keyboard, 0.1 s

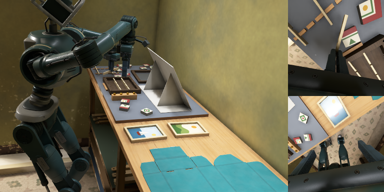R -48 415 1290, 0 100 0, -5 0 -100, 110. L -177 648 1996, 0 100 1, 85 1 -52, 5. Base. Camera 1590, 3 38 92, 100 -8 0

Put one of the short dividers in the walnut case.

L> d12 r1 s20 e8 x5
